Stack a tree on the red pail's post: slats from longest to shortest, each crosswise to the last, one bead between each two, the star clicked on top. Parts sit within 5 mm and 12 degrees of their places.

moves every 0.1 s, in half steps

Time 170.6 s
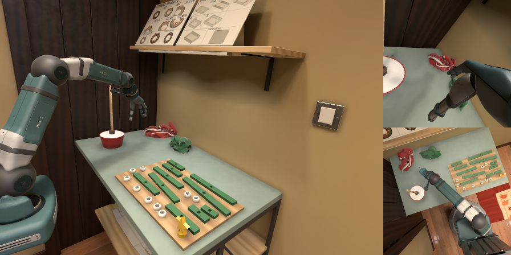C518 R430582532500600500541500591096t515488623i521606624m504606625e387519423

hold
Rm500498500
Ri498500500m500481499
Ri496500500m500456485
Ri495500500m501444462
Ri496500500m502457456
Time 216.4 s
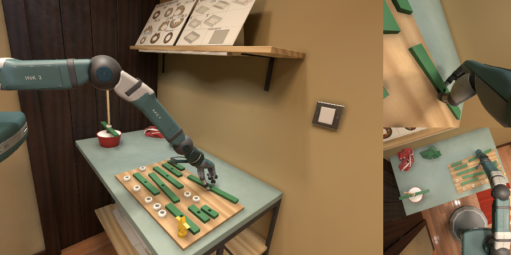C518 R527626439533590473564499577011t515528624i515563625m507544568e435515407

R496502500482474479500
R496504500483476477500
R494504500484476475500m500500497
R494504500484478473500
R494504500484480473500
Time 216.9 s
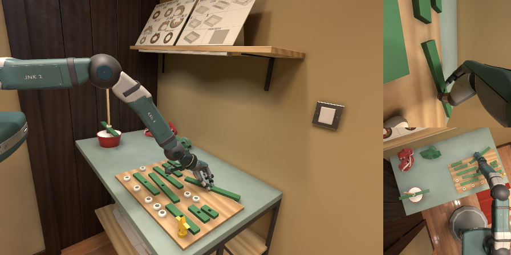C518 R526626440557576470547500588011t515528624i515563625m507544564e434515408

R496506499485482471500m500501498
R496504499486482469500
R496504499489486472500
R496504499492490480500
R498502499496494488500
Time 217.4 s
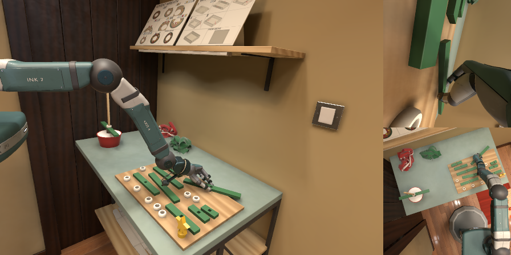C518 R526626439576559471536500593012t515528624i515563625m507545562e434518409

R500500500498498495500
R500500500
hold
R500496500
R497470501
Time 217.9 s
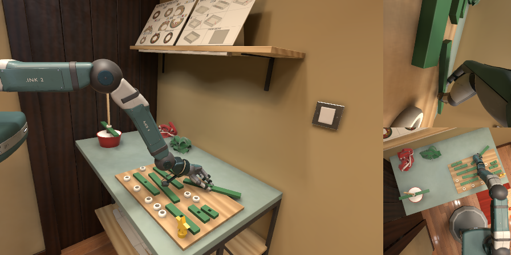C518 R526626440577558471535500594012t515528624i515563625m507545562e434518409

R491444507500498500500
R465432525500494500500
R440436542501490503500
R425442553501488503500
R421444558501486503500
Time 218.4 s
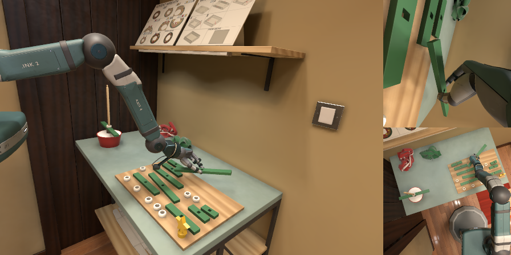C518 R514610449578558477528500596012t515528624i515563625m507545562e429501412

R418448559501486503500
R416448560500484504500
R416448560499484504500
R416446560499484502500
R418448561501484503500
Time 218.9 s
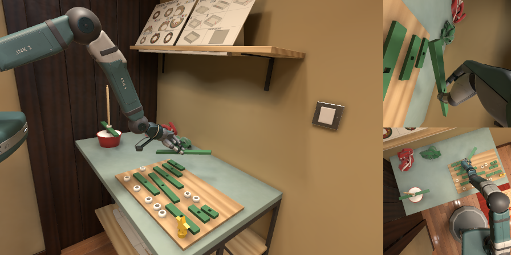C518 R492596464579560488515500599012t515528624i515563625m507545562e417485418

R417448563501484503500
R417448563501482503500
R415448562501482503500
R416448560500482504500
R416448560499482504500
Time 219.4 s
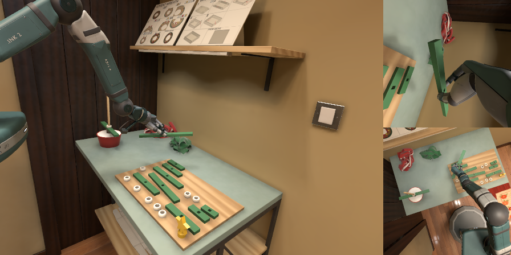C518 R471583480578562500500500600012t515528624i515563625m507545562e403472421

R415446562499482504500
R415446562499482502500
R415446562501482503500
R417448563501482503500
R415448562499482504500
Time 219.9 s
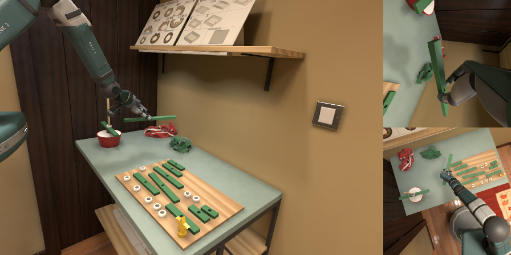C518 R450570496576564513484500599012t515528624i515563625m507545562e389462420

R415448562499482504500
R415446562499482502500
R415448562499482502500
R415448562499482502500
R413448562499482502500
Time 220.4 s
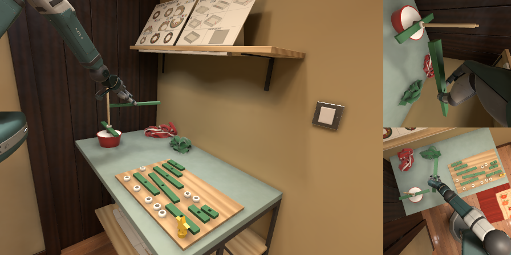C518 R429556512572565524468500595012t515528624i515563625m507545562e377456418

R413446562501482503500
R413448562499482504500
R415446562499482504500
R415448562499482502500
R413448562501484503500
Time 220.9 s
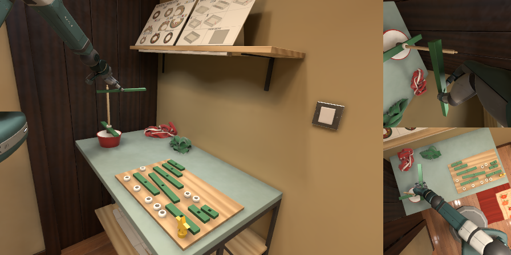C518 R408543528566567534454500589012t515528624i515563625m507545562e369454417

R413450562499484502500
R410462565499484502500
R410478565499484502500
R419498557499486502500
R435508544500488500500
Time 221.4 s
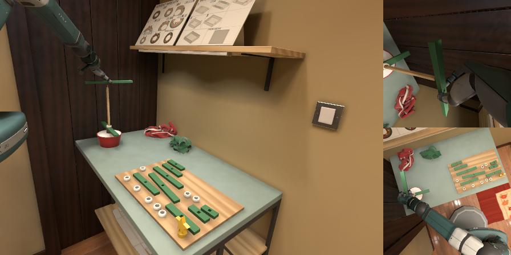C518 R387537543560568542442500582012t515528624i515563625m507545562e363456422

R461510524
hold
hold
hold
hold
R498500499500500500500
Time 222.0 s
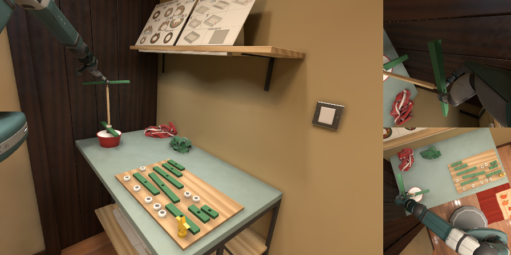C518 R384538546559568544441500580012t515528624i515563625m507545562e362457424

hold
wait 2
R502514501
R501530503499500502500
R501540503
R500542500500500500500
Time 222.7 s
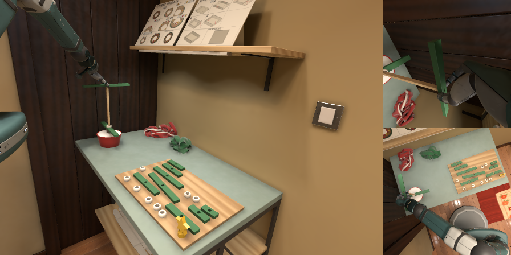C518 R384543546559569543441500581012t515528624i515563625m507545562e362459426

R499554497
R500572500
R500586500
R500598500
R500606500
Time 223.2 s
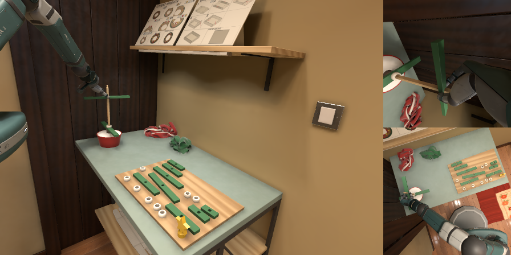C518 R384562546559568543441500581012t515527624i515563625m507545562e364466435

R500608500
R500608500
R498606499
R498598499
R498588499
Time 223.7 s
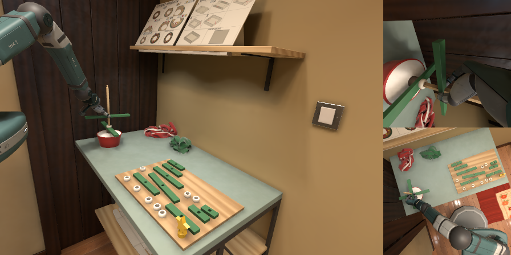C518 R384589546559568543441500581012t515527624i515563625m507545562e365481447

R499566497
R500542500
R500518500
hold
hold
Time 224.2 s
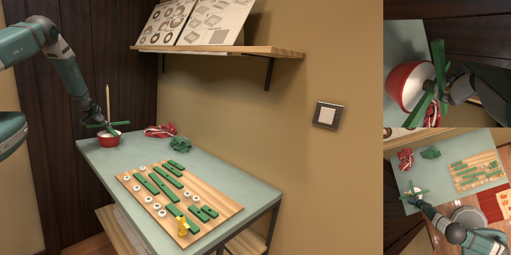C518 R384599546559568543441500580012t515527624i515563625m507545562e366488451

Rt500510498i501491498
Rt500503499i500497499
Rt500499500i500501500
Rt500497500i500503500
Rt500495500i500505500
Rt500494500i500508500m500499505
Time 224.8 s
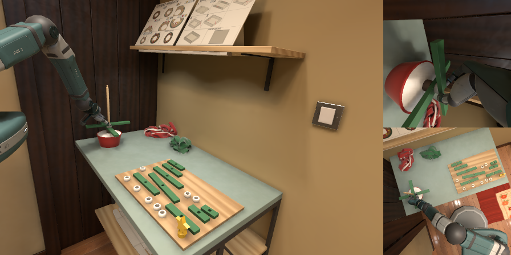C518 R384599546559568543441500580016t515524624i515566626m507545562e366488451

Rt500497500i500506500m500499506
Ri500503500
Rm499500506
Rm499500506
Rt500501500
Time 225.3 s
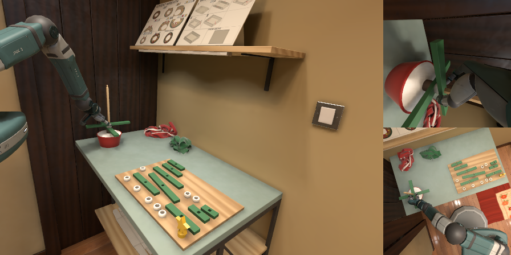C518 R384599546559568543441500580022t515521624i515572626m506544571e366488451

hold
Rm500500502
R497498497t500499500i500501500
R482484485500498500500
R469468469499496502500
